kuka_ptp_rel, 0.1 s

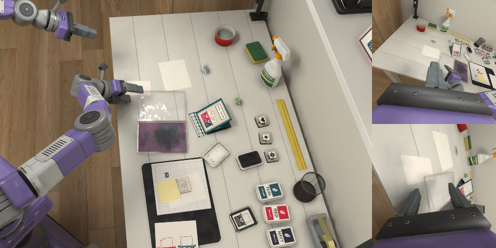R joints 12 92 40 74 38 -76 41, 642 -76 52, 68 -42 -60, 40 -49 78, 70. L joints 37 53 45 94 -4 8 125, 638 94 271, 61 -61 -51, -63 -76 15, 0. Torso joints 271. Camera 60 -633 1297, 42 23 -88, 59 -80 8

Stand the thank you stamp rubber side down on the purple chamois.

R: PTP_REL {A1 1.32, A2 -2.10, A3 0.85, A4 3.32, A5 0.44, A6 -1.41, A7 1.59}
R: GRIP(81.0)
L: PTP_REL {A1 -0.06, A2 0.07, A3 -0.06, A4 -0.08, A5 -0.01, A6 0.00, A7 0.00}
